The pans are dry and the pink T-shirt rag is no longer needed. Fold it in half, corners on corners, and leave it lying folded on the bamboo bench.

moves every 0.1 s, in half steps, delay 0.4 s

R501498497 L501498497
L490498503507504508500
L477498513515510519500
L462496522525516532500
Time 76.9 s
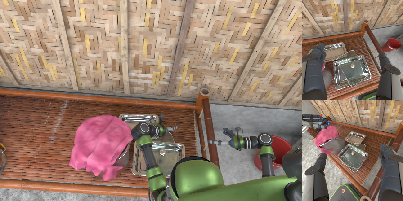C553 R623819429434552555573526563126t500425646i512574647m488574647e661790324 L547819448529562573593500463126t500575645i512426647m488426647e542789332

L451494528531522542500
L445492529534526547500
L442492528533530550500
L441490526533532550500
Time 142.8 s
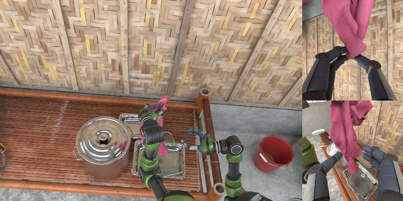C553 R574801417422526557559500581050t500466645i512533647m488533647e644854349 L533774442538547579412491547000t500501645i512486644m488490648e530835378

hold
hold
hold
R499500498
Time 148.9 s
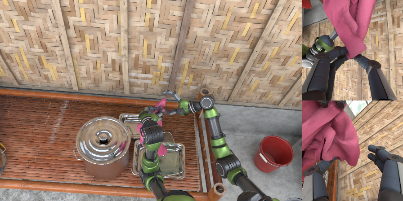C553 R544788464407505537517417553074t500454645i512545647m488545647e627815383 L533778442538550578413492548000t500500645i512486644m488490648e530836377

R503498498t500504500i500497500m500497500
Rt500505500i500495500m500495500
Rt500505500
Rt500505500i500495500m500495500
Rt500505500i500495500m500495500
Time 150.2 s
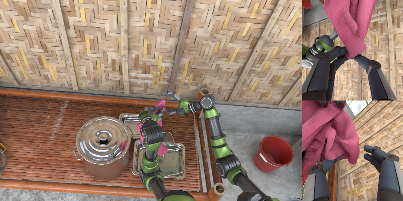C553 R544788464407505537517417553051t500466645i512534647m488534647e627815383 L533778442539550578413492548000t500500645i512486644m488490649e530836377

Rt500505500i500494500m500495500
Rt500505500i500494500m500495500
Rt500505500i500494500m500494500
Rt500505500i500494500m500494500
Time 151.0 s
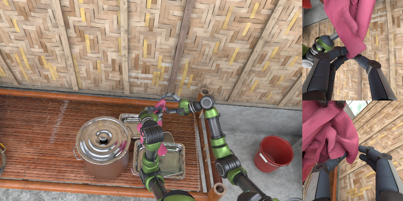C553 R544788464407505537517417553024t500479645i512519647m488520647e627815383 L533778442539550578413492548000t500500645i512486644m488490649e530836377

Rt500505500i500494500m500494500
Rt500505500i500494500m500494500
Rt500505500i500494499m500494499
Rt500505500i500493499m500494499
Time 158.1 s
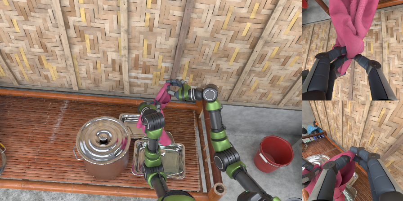C553 R549766476442534574574483565000t500498644i512502647m488503647e622801387 L530783456532558575408500540000t500500645i512487644m488490649e534832381

R504496500499502503500
hold
hold
R505496497
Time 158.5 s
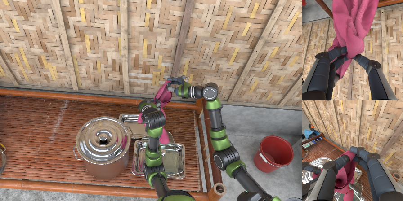C553 R550764477446538575579492561000t500498644i512502647m488503647e621799387 L530783458532557576408500539000t500500645i512487644m488490649e534832381

hold
Lt500477484i500511495m500526486
Lt500495494i500502499m500511493
Lt500518500i500491502m500491497
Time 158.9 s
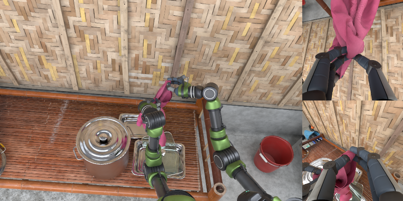C553 R550764477446537576579492560000t500498644i512502647m488503647e621800387 L530783458532557576408500538000t500500645i512487644m488489649e535832381

Lt500527502i500486503m500483499
Lt500529502i500486503m500480500
Lt500515501i500492501m500488501
Lt500505500i500497500m500496500
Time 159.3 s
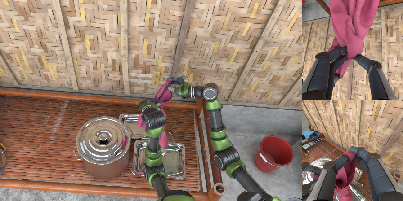C553 R550764477446537576580492560000t500498644i512502647m488503647e621800387 L530783458532557576408500538001t500505643i512485644m488489646e535832381

hold
hold
hold
L496490472503500501500t500505500i500495500m500495500
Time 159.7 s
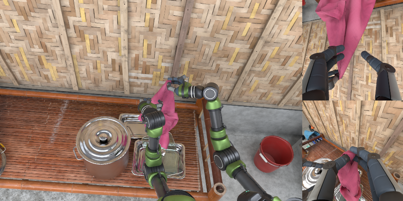C553 R550763477446537576579492560000t500498644i512502647m488503647e621800387 L530784458532557576408500538041t500530646i512472647m488472647e534833381

L487484445506500499500t500509500i500490500m500490500
L471488417510502497500
L458500406511506496500t500505500
L445522407511508496500
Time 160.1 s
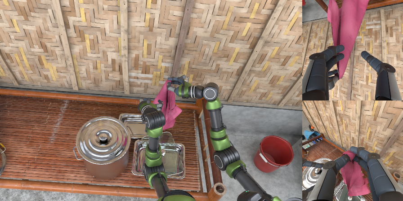C553 R550764477446537576579492560000t500498644i512502647m488503647e621800387 L530783458532557576408500538042t500531646i512471647m488471647e534833381

L439546417510512494500
L441570432512512493500
L447584447512514493500
L458594462510512494500
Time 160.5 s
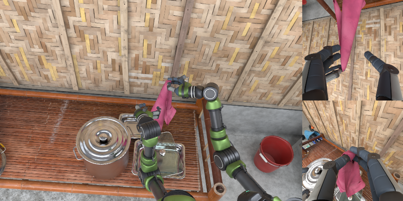C553 R550763477446537576579492560000t500498644i512502647m488503647e621800387 L523783443534551579409499541059t500538646i512462647m488462647e527838374

R503496498500500500500 L466594476509510495500
L476584486507508496500
L483568491505506497500
L493542495503504498500
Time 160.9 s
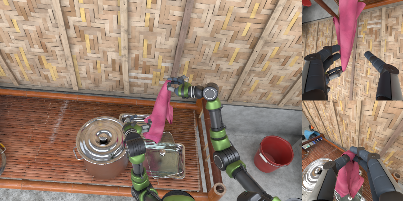C553 R550764477446537576579492560000t500498644i512502647m488503647e621800387 L514797433542545579412500547059t500539646i512462647m488462647e522851354

hold
R502498496
hold
hold
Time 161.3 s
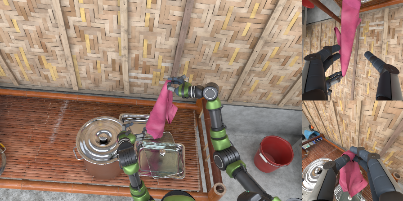C553 R550763477446537576579492560000t500498644i512502647m488503647e621799388 L510809432547541578414500551059t500539646i512462647m488462647e527858340

hold
hold
hold
L501498497
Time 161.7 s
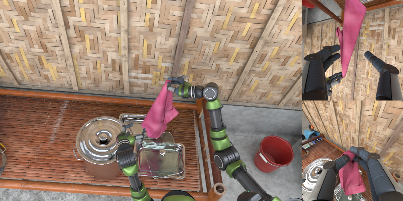C553 R550763477446537576579492560000t500498644i512502647m488503647e621800387 L510810432547541578414500551059t500539646i512462647m488462647e528858340

hold
hold
hold
hold
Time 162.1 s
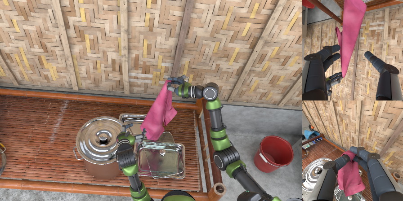C553 R550763477446537576579492560000t500498644i512502647m488503647e621800387 L510810432547541578414500551059t500539646i512462647m488462647e527858340

hold
hold
hold
hold
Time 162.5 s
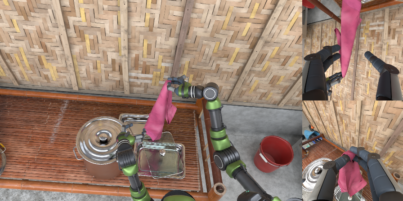C553 R550764477446537576579492560000t500498644i512502647m488503647e621800387 L510810432547541578414500551059t500539646i512462647m488462647e527858340

hold
hold
hold
hold
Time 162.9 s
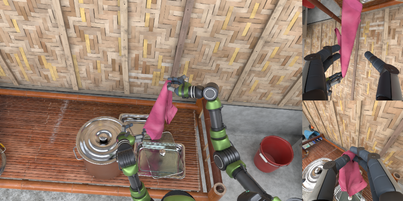C553 R550764477446537576579492560000t500498644i512502647m488503647e621800387 L510810432547541578414500551059t500539646i512462647m488462647e527858340

hold
hold
hold
hold
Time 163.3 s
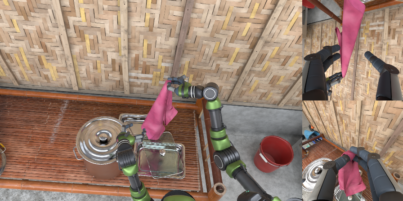C553 R550763477446537576579492560000t500498644i512502647m488503647e621800387 L510810432547541578414500551059t500539646i512462647m488462647e527858340

hold
hold
hold
hold
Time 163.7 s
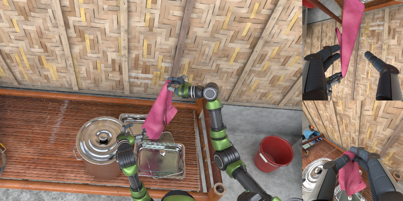C553 R550764477446537576579492560000t500498644i512502647m488503647e621800387 L510810432547541578414500551059t500539646i512462647m488462647e527858340

hold
hold
hold
hold
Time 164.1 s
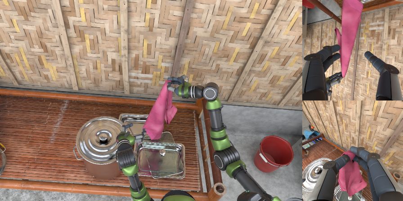C553 R550763477446537576579492560000t500498644i512502647m488503647e621800387 L510810432547541578414500551059t500539646i512462647m488462647e527858340

hold
hold
hold
hold
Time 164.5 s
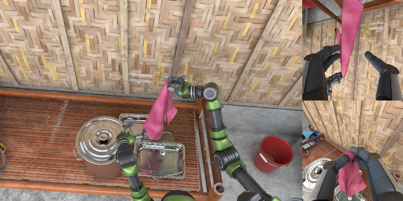C553 R550763477446537576579492560000t500498644i512502647m488503647e621800387 L510810432547541578414500551059t500539646i512462647m488462647e527858340

hold
hold
hold
hold
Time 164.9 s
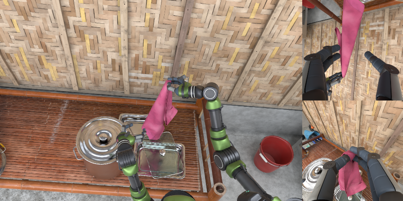C553 R550763477446537576579492560000t500498644i512502647m488503647e621800387 L510810432547541578414500551059t500539646i512462647m488462647e527858340

hold
hold
hold
hold
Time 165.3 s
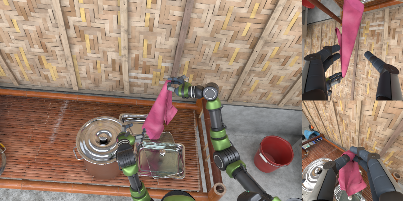C553 R550763477446537576579492560000t500498644i512502647m488503647e621800387 L510810432547541578414500551059t500539646i512462647m488462647e527858340

hold
hold
hold
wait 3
L518498499501494474500t500492500i500508500m500508500
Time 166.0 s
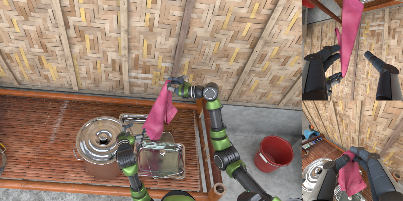C553 R550763477446537576579492560000t500498644i512502647m488503647e621800387 L510810432547541578414500551059t500539646i512462647m488462647e527858340

L537498500502486446500t500497500i500502500m500502500
L553498500502478418500t500487498i500510499m500510499
L561498502501474405500t500495500i500505500m500505500
L565498505499474397500t500495500i500505500m500505500
L564498507497474394500i500501500m500501500
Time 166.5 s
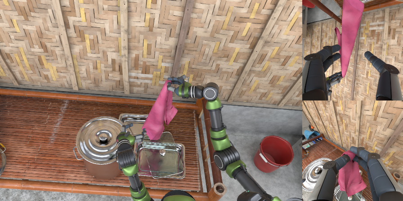C553 R550764477446537576579492560000t500498644i512502647m488503647e621800387 L512810432549534580413511548051t500534646i512466647m488466647e529859338

L563496513496476392500t500487497i500509498m500510498
L562496515494476393500t500499500i500503500m500503500
L561496518493476391500t500494498i500505499m500505499
L560498521491476392500t500506501i500498501m500498501
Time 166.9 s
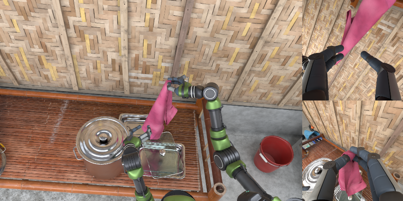C553 R550763477446537576579492560000t500498644i512502647m488503647e621800387 L521809433549509587424554537040t500528645i512471646m488471646e537863331

L559498522491476392500m500498501
L559496522491476392500
L558494520491474392500t500502501
L558492517490476393500
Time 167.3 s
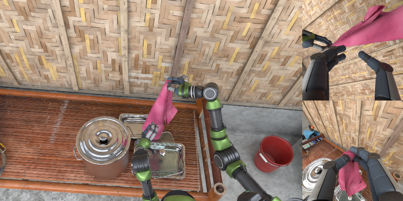C553 R550764477446537576579492560000t500498644i512502647m488503647e621799387 L532808436532484593468591527028t500522644i512476646m488476646e543864325

L556488517490476393500
L554486518491476392500
L551486521491476392500
L550488527491476392500
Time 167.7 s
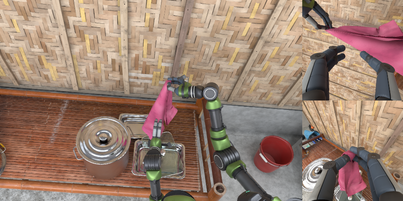C553 R550764477446537576579492560000t500498644i512502647m488503647e621799387 L542808441500477597533592521036t500527645i512474646m488474647e547865322

L547488533492478394500
L544490537493480398500
L539492536496484412500
L530492529497486430500
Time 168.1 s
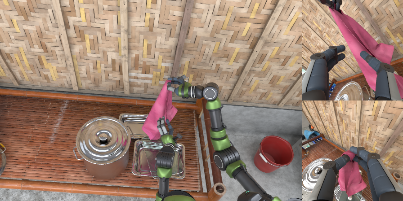C553 R550763477446537576579492560000t500498644i512502647m488503647e621799387 L550806445475490596579556526036t500527646i512474646m488474647e549864328

L519494517499492457500
hold
hold
hold
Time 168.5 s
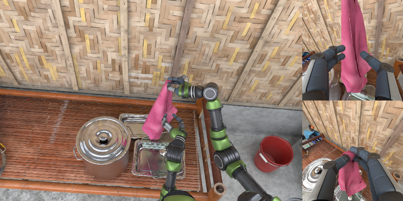C553 R550764477446537576579492560000t500498644i512502647m488503647e621799387 L556805451465509593593513534036t500527646i512474646m488474647e552862337

hold
hold
hold
L501500497
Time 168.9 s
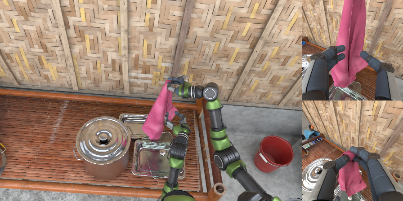C553 R550764477446537576579492560000t500498644i512502647m488503647e621799387 L557805453464514592593500536036t500527646i512474646m488474647e553861338

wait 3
L494510494500510500500
L487522489500522500500
L479534487500534500500
L477540488500542500500
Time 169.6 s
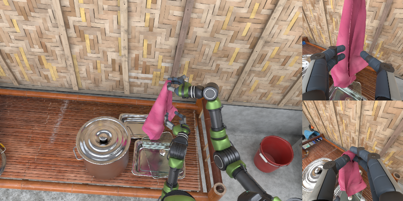C553 R550763477446537576579492560000t500498644i512502647m488503647e621799387 L557805453464514592593500536036t500527646i512474646m488474647e553861338

L482542492500544500500
L488544495499544498500
L494542501497540499500
L497542506497538499500
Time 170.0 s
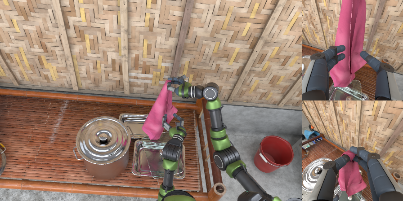C553 R550763477446537576579492560000t500498644i512502647m488503647e621799387 L554810451480514597598501520036t500527646i512474646m488474647e549863332

L498536513496532500500
L500530521496526500500
L507518528496516500500
L516510532
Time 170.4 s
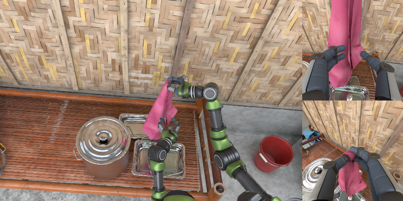C553 R550763477446537576579492560000t500498644i512502647m488503647e621799387 L553818452504515599600500496036t500527646i512474646m488474647e545863331

L520502535498504501500
L521500536498502501500
L519492537498500501500
L514486536
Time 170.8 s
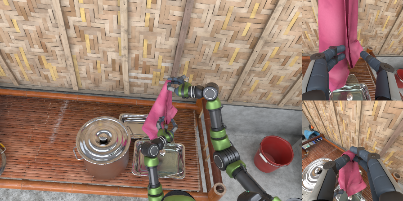C553 R550764477446537576579492560000t500498644i512502647m488503647e621799387 L554822456516518597599500484036t500527646i512474646m488474647e543862336

L510472529498500501500
L506462519497500499500
L505452513
L502450512498500501500
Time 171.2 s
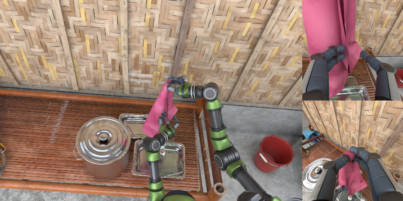C553 R550764477446537576579492560000t500498644i512502647m488503647e621800387 L557822463516519597599500483036t500527646i512474646m488474647e543860342

L502452512498500501500
L501452511498500501500
L501456511
L499456510498500501500
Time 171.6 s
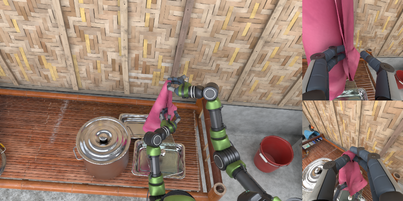C553 R550763477446537576579492560000t500498644i512502647m488503647e621800387 L557815466517520597599500483036t500527646i512474646m488474647e542857349

L496456509498500501500
L497458506
L498470504498500501500
L501484502
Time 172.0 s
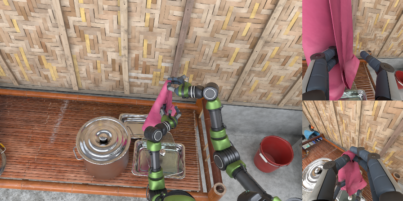C553 R550764477446537576579492560000t500498644i512502647m488503647e621800387 L557807469517521596599500483036t500527646i512474646m488474647e541854355

hold
hold
hold
hold
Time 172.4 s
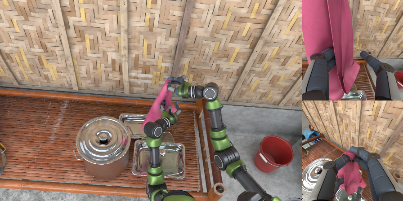C553 R550764477446537576579492560000t500498644i512502647m488503647e621800387 L557802470517522596599500483036t500527646i512474646m488474647e540851360

hold
hold
L501498497t500495500i500505500m500505500
L499498498
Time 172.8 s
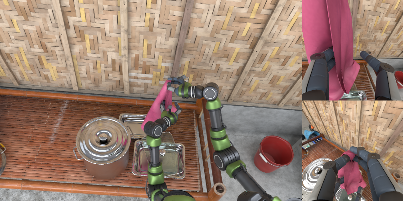C553 R550763477446537576579492560000t500498644i512502647m488503647e621800387 L557802470517523596599500483036t500527646i512474646m488474647e540851360

L497498499t500495500i500505500m500505500
L497498499t500495500i500505500m500505500
L497498499t500495500i500505500m500505500
L497498499t500495500i500505500m500505500
L497496499t500495500i500505500m500505500
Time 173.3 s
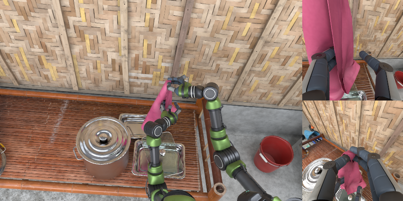C553 R550763477446537576579492560000t500498644i512502647m488503647e621800387 L556802470517523596599500483027t500523646i512479646m488479647e540851360

L497496499t500495500i500505500m500505500
Lt500495500i500505500m500505500
L497498499t500495500i500505500m500505500
L499498498t500495500i500505500m500506500
